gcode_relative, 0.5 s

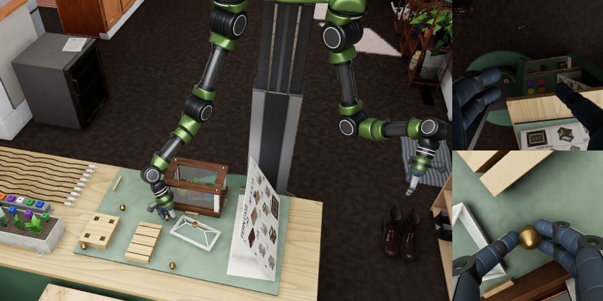R 552 -387 856, -1 0 -100, -50 -87 0, 17, tips 0 -17 145, 12 16 147, -12 17 147. L 436 558 1174, 0 0 -100, 97 -24 0, 59, tips 0 39 145, 12 -38 147, -12 -38 147. Base. Camera 1560 82 2301, -71 -15 -69, -21 98 1

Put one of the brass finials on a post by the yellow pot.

T1 G91 G1 X-0.4 Y-0.5 Z24.7 A0.0 B0.0 C0.0 S1.8
T2 G91 G1 X0.0 Y0.0 Z0.0 A0.0 B0.0 C0.0 S59.9
